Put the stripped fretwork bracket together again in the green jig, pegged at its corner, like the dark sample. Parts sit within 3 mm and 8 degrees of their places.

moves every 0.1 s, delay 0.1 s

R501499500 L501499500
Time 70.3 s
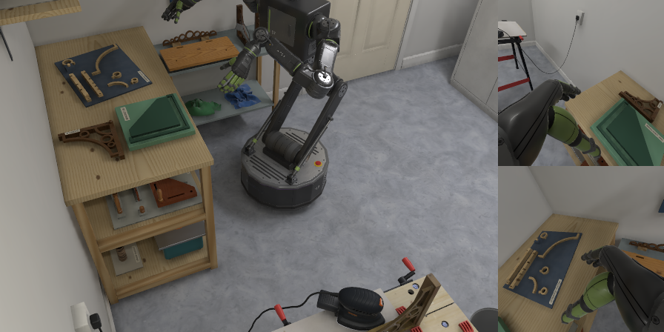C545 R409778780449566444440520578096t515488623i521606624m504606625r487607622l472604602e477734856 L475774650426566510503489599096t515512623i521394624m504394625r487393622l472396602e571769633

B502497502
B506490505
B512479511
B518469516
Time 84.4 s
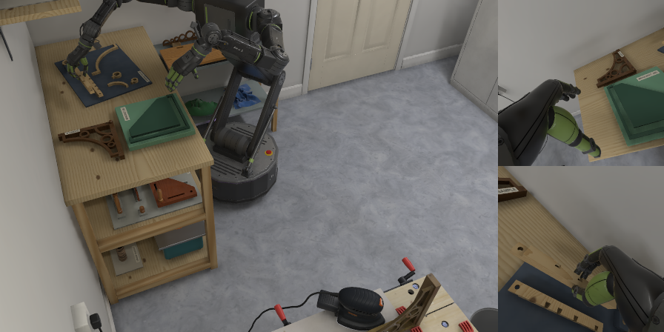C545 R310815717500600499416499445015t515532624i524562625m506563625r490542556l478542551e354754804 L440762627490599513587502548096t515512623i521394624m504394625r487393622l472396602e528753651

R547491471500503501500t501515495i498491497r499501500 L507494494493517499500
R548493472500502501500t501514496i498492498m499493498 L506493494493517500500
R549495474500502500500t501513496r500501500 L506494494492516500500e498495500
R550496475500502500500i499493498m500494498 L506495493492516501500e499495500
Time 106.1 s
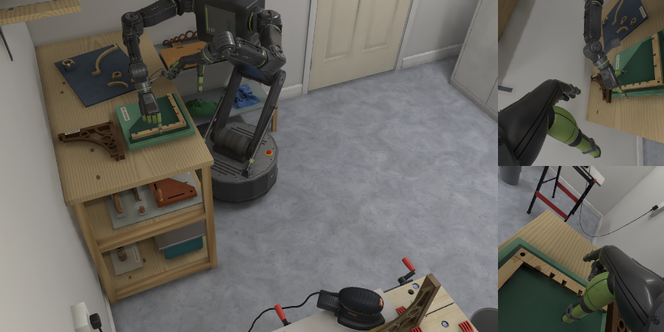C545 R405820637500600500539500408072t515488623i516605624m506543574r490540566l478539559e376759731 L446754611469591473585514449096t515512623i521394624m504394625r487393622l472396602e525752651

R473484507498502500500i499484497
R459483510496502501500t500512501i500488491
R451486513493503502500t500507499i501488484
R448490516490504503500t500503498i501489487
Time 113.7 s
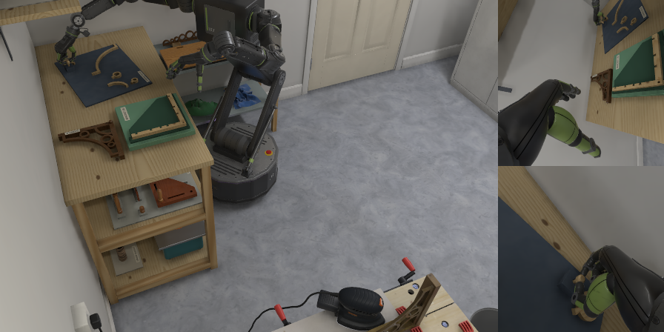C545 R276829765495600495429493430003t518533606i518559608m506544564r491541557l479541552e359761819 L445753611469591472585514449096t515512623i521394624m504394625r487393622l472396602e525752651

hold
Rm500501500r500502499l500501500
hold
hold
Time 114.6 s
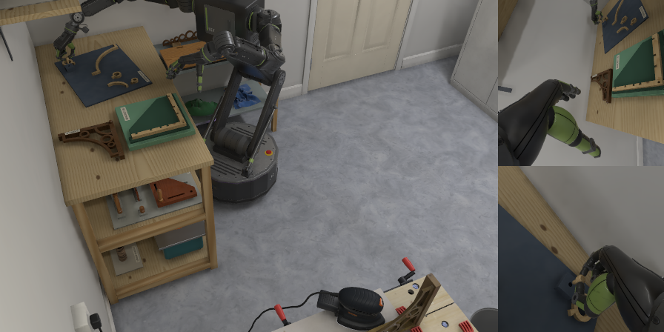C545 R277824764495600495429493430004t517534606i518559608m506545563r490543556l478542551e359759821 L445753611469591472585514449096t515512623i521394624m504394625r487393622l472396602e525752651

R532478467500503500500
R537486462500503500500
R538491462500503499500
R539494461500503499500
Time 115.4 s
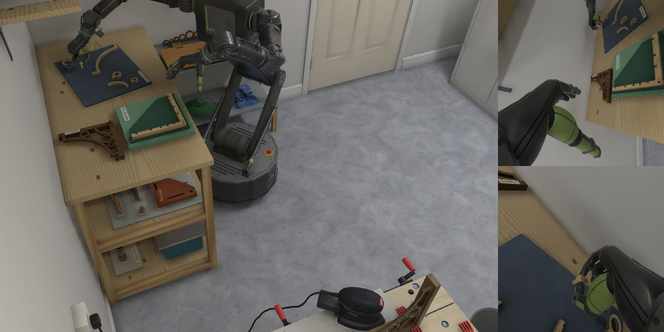C545 R306813734495600496424494435004t517534606i518559608m506545563r490543556l478542551e360758821 L445754611469591472585514449096t515512623i521394624m504394625r487393622l472396602e525752651

R542496464500503499500e491499477 Le499500501
R542496465500503500500
R542496465500503500500
R543498466500503499500
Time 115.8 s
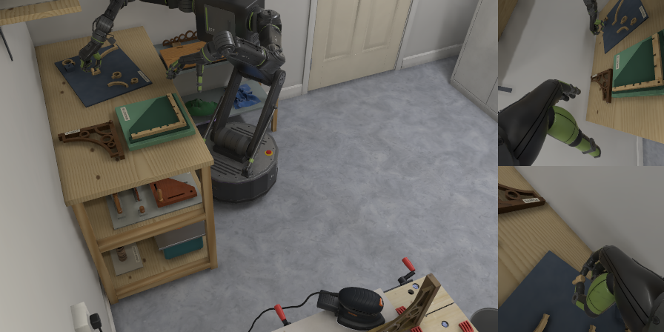C545 R323812719496600496420494440004t517534606i518559608m506545563r490543556l478542551e356758812 L445753611469591472585514449096t515512623i521394624m504394625r487393622l472396602e525752651

R544498467500503499500
R544498467500503499500
R544498468500503499500
R545498468500503499500e498499455
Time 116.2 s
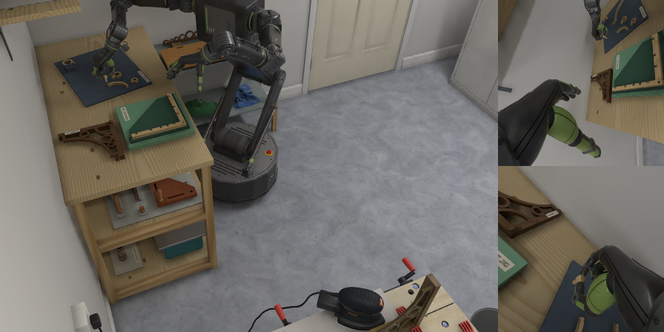C545 R342811704497600496418495443004t517534606i518559608m506545563r490543556l478542551e353760796 L445753611469591472585514449096t515512623i521394624m504394625r487393622l472396602e525752651

R545499469500503500500
R545499469500503500500
R546501470500503499500
R546501471500503499500
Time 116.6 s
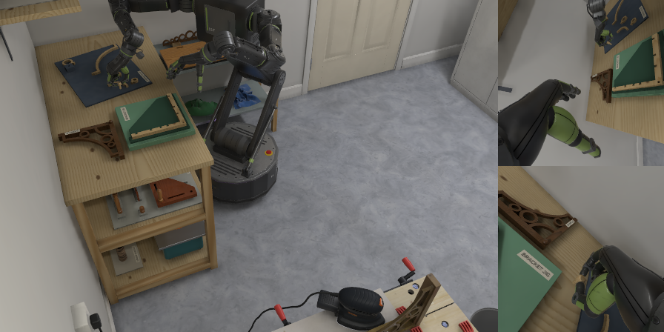C545 R361811690497600496415496447004t517534606i518559608m506545563r490543556l478542551e353760776 L445754611469591472585514450096t515512623i521394624m504394625r487393622l472396602e525752651

R546501471500503500500e516503449
R547501472500503500500e520500449
R547501473500503500500e523502452
R547502473500503499500e528503452
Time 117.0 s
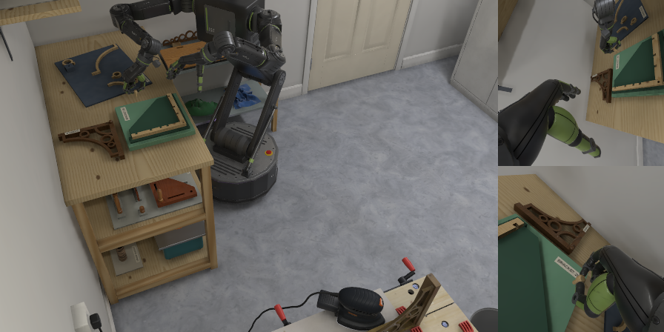C545 R380812677498600497413497451004t517534606i518559608m506545563r490543556l478542551e360762754 L445754611469591472585514450096t515512623i521394624m504394625r487393622l472396602e525752651

R547502473500503499500
R547502475500503500500
R548502475499503500500
R548503476499503499500
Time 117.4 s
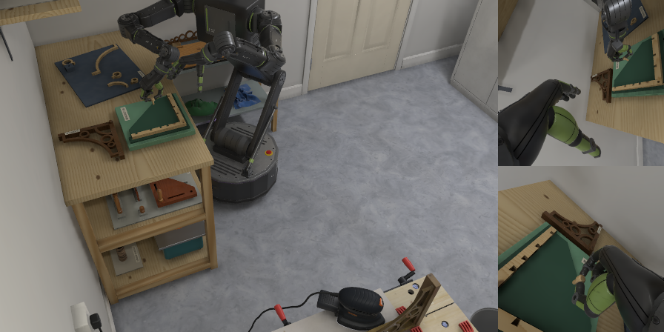C545 R401814665499600497410497456004t517534606i518559608m506545563r490543556l478542551e373764734 L446754611469591473585514449096t515512623i521394624m504394625r487393622l472396602e525752651

R548504477500503499500e542503467
R547508478e545504470
R544511479499502500500e545508475
R532517486499502499500e534511484
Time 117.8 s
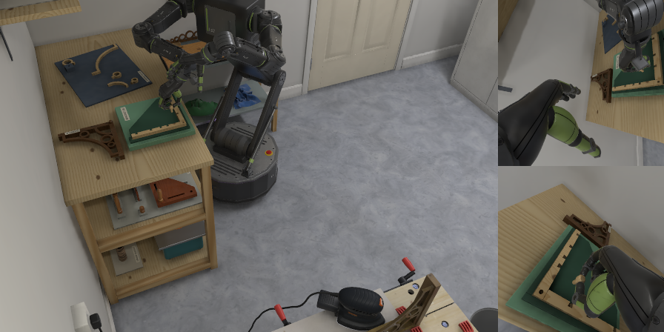C545 R422816654499600497409498459004t517534606i518559608m506545563r490543556l478542551e391766720 L446754611469591473585514449096t515512623i521394624m504394625r487393622l472396602e525752651

R518519493e520510492
R506511498e509507497
hold
hold
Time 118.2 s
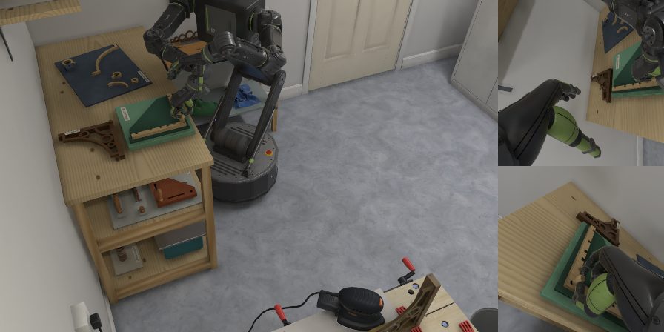C545 R431823649500600497408499461004t517534606i518559608m506545563r490543556l478542551e401770715 L446754611469591473585514450096t515512623i521394624m504394625r487393622l472396602e525752651

hold
hold
hold
R499499501
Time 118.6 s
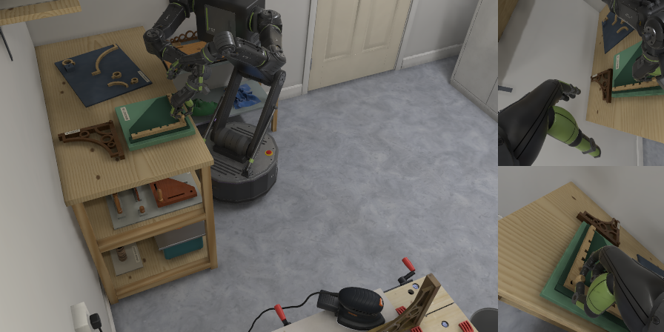C545 R431823649500600497408499461004t517534606i518559608m506545563r490543556l478542551e401770715 L446754611469591473585514449096t515512623i521394624m504394625r487393622l472396602e525752651

hold
hold
R499499501
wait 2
R500500501500501501500
R500502501
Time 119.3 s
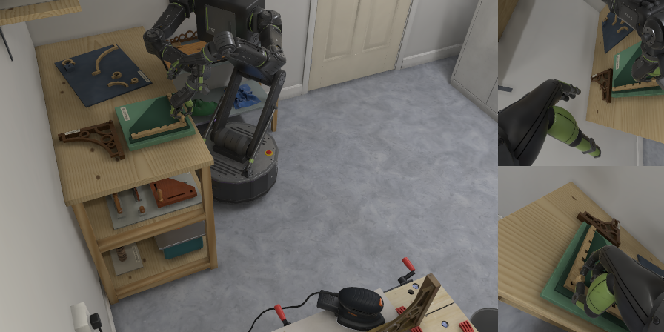C545 R431823649500600496408499461004t517534606i518559608m506545563r490543556l478542551e401770715 L446754611469591473585514450096t515512623i521394624m504394625r487393622l472396602e525752651

hold
R500501502
hold
R499501501
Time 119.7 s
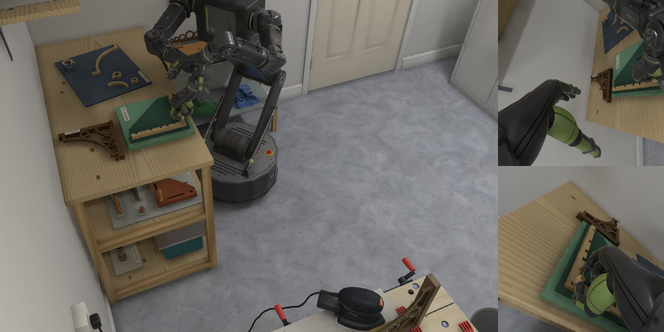C545 R431824649499600497408498462004t517534606i518559608m506545563r490543556l478542551e402770715 L446754611469591473585514449096t515512623i521394624m504394625r487393622l472396602e525752651

R499501501
R500501501t500503499i502492496
hold
R500500502
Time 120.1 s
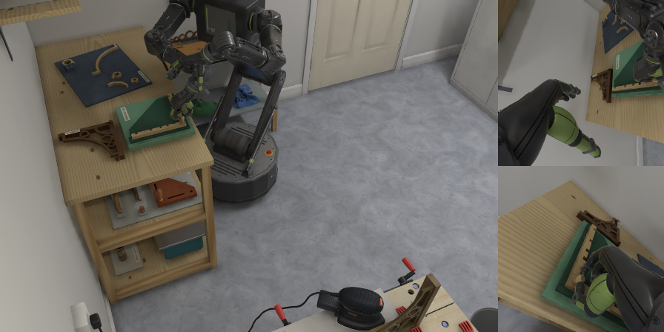C545 R431825649499600497408498462004t517533606i518559608m506545563r490543556l478542551e402771715 L446754611469591473585514449096t515512623i521394624m504394625r487393622l472396602e525752651

hold
hold
R499503501
R499507501501501500500
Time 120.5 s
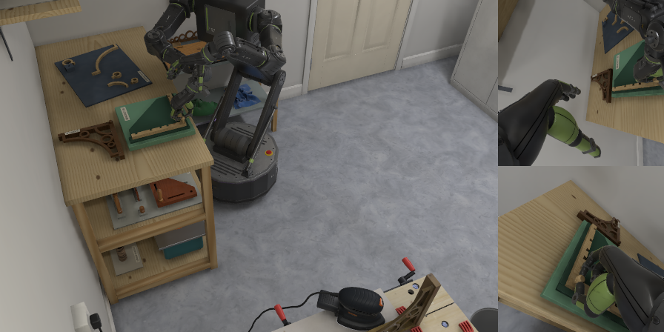C545 R431825649499600497408498462004t517533606i519559608m506545563r490543556l478542551e402771715 L446754611469591473585514449096t515512623i521394624m504394625r487393622l472396602e525752651

R500509501
R500508501
R499505502
R499501502500500499500
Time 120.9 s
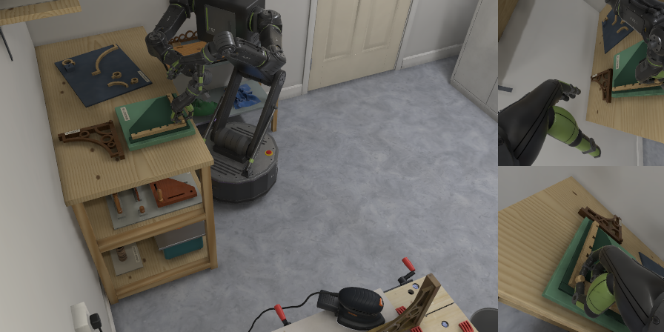C545 R431829649499600498407498463004t517533606i519559608m506545563r490543556l478542551e403773715 L446754611469591473585514449096t515512623i521394624m504394625r487393622l472396602e525752651

hold
hold
Rt500502499i500496498
Rt499500500i500499500
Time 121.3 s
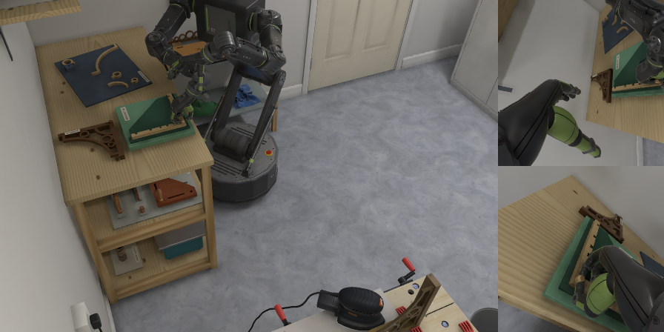C545 R431830649500600498407499463004t517533606i519559608m506545563r490543556l478542551e402774715 L446754611469591473585514449096t515512623i521394624m504394625r487393622l472396602e525752651

Rt500498500i500502500
Rt500495500i500504500
Rt500495501i500505500
Rt500497500i500503500
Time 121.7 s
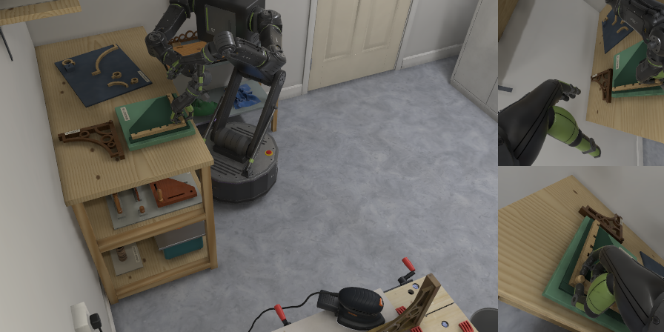C545 R431830649500600498407499463008t517530606i519562608m506545563r490543556l478542551e402773715 L446754611469591473585514449096t515512623i521394624m504394625r487393622l472396602e525752651

Rt500500499i500502500
Rt500501499
Ri500501500
R500499501
R500495501
R500487501
R500478501i499501500m500499504r500499502l500499501
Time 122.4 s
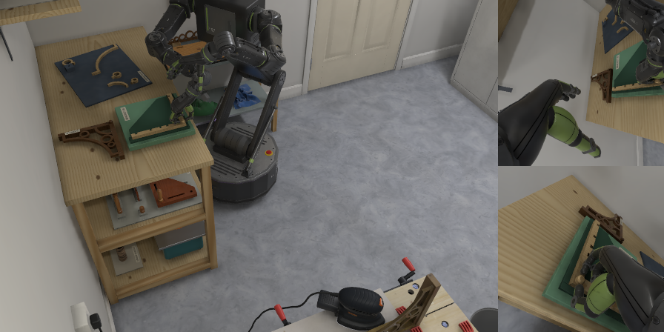C545 R431829649500600498407499463011t517529606i519564608m506545563r490543556l478542551e402773715 L446754611469591473585514449096t515512623i521394624m504394625r487393622l472396602e525752651

R500471501m500498507r500498506l501498505e499483497
R499474502m500498507r500499504l500499503
R499486502m500500506r500497504l501498505
Rm500500505r500498504l500499504
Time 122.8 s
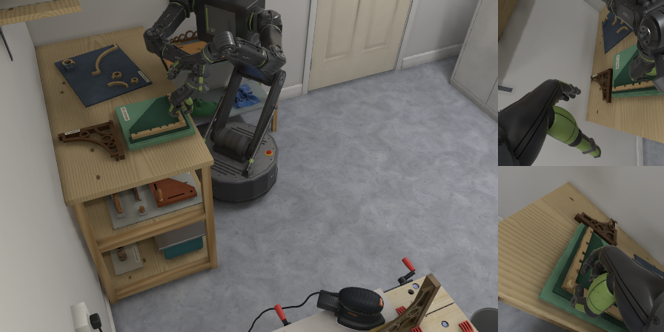C545 R431819649500600498407499463010t517529606i518565608m506543569r490541560l478540555e401768715 L446754611469591473585514450096t515512623i521394624m504394625r487393622l472396602e525752651

hold
R500499501
Rt501499502i499501502m500500501
Rt501494509i499509511m499501512
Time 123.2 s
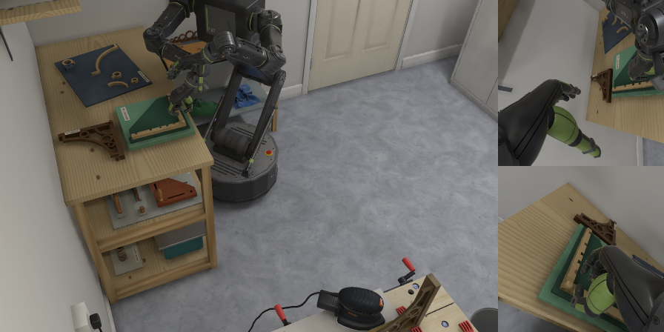C545 R431819649500600498407499463010t517529606i518565608m506543574r490539564l478539558e401767715 L446754611469591473585514450096t515512623i521394624m504394625r487393622l472396602e525752651

Rt502482517i501524517m498510532r500500501
Rt500470516i505534513m499539547l501500501
Rt499469509i504528505m501560538r500501501
Rt498476501i505514501m502546520r500501501
